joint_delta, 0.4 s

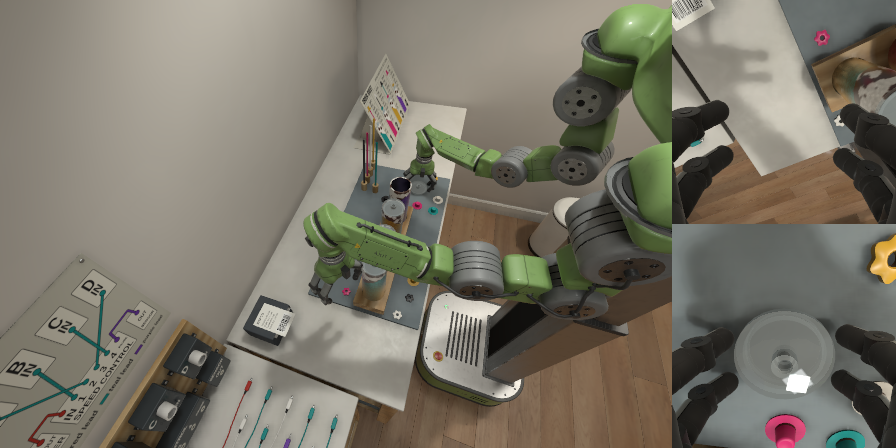R joints 27 -21 59 49 147 105 -71, 415 -366 37, 0 0 -100, -98 -20 0, 70, tips 18 -42 146, 18 44 146, -18 43 146, -18 -43 146. L joints 9 -4 86 33 63 -152 117, 529 267 292, 0 0 -100, -46 -89 0, 76, tips 18 46 146, 18 -46 147, -18 -46 146, -18 46 147. Torso joints 823. Base. Camera 359 565 1022, 27 -52 -81, -93 -35 -8

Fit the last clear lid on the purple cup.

R500503495498502494502491t500506500i500496500m500496500r500502500 L500500500500500500500501t500501500i500500500m500500500r500501500 B500500500
